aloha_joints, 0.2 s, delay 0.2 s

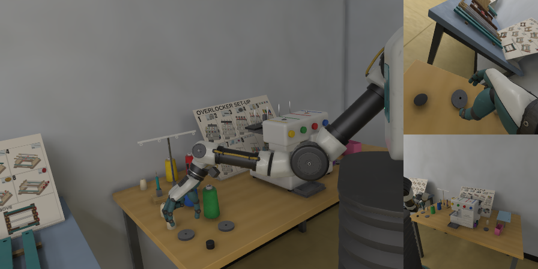R joints 40 -12 62 15 -70 -41, 620 -48 785, 1 1 -100, 71 70 1, 69, tips 15 5 124, 24 88 125, 6 89 125, -10 40 66, -21 39 59. Torso joints 333. Base. Camera 145 688 1277, 44 -86 -25, -90 -43 -10
[0.695, -0.210, 1.085, 0.254, -1.230, -0.716, 0.72, 0.015, 0.005, 0.124, 0.024, 0.088, 0.125, 0.006, 0.089, 0.125, -0.010, 0.040, 0.066, -0.021, 0.039, 0.059, 0.333, 0.000, 0.000, 0.000]

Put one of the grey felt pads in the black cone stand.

[0.694, -0.203, 1.037, 0.260, -1.181, -0.730, 0.71, 0.015, 0.006, 0.124, 0.024, 0.089, 0.125, 0.006, 0.089, 0.125, -0.010, 0.040, 0.067, -0.021, 0.039, 0.059, 0.333, 0.000, 0.000, 0.000]
